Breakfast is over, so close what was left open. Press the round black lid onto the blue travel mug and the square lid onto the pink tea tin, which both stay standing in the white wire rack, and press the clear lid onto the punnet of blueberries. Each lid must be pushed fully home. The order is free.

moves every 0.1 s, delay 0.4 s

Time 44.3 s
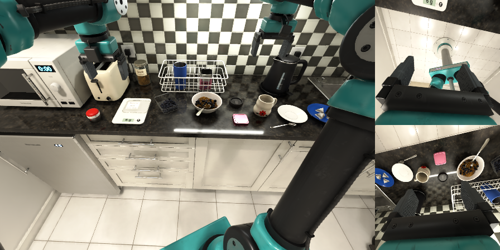C546 R573560399500600500400500503094 L437564368500600501600500496094

hold
R496504500500500503500
R489509501501501508500
R478517503502502515500
R467524504503504523500
R460527505503507529500
R459523505504509531500
R461517507504512531500
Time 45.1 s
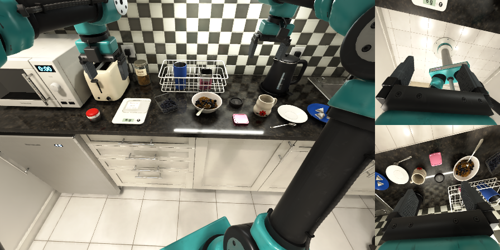C546 R570563399492600501400492504094 L437564368500600501600500496094

R463512509503515531500
R469508511503517529500
R475504512502519527500
R481502513501521526500
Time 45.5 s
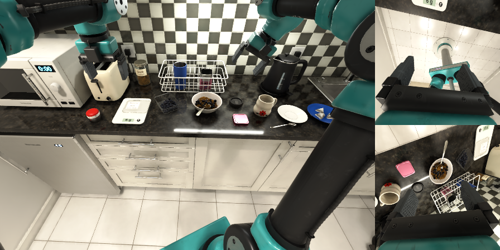C546 R553574401452587509414451513094 L437564368500600501600500496094

R487500515500522525500
R494500516498524524500
R499501516496525522500
R505502516495527521500
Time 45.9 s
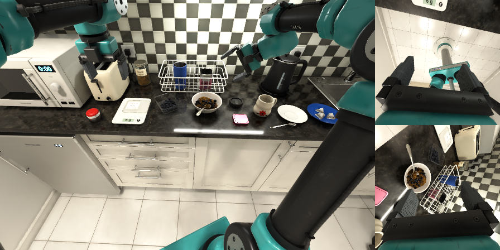C546 R540577406425560528447421530094 L437564368500600501600500496094

R510504515494527519500
R515507514493527518500
R519510512491527517500
R522513509490527516500
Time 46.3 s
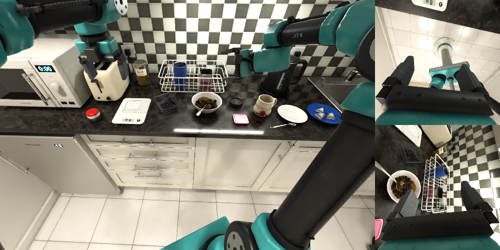C546 R537577413424535555491411545094 L437564368500600501600500496094

R523516506489526515500
R524519503487526515500
R526522500485526515500
R526525495484525515500
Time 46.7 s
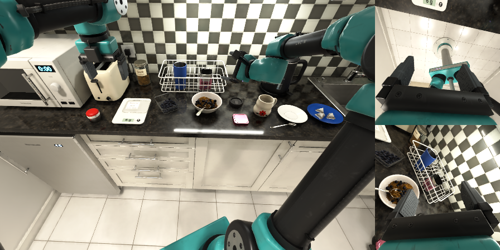C546 R544581419444526579535421550094 L437564368500600501600500496094

R525528492484525515500
R522528488483524515500
R521530484482523515500
R518528482482521514500
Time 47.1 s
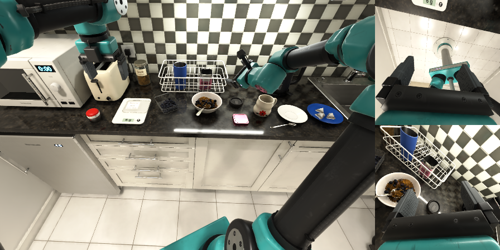C546 R555589420471534590569443544094 L437564368500600501600500496094

R514526481483519513500
R510525480484518513500
R508528481484516513500
R506532482485513512500
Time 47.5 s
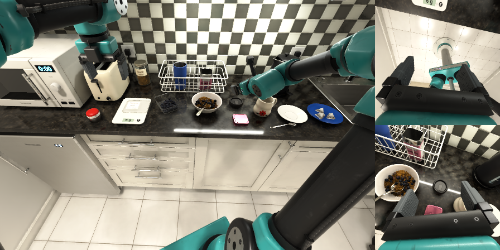C546 R565602414493553584592471526094 L437564368500600501600500496094

R504534489490509508500
R501530496496505504500
R501523500
R501513501
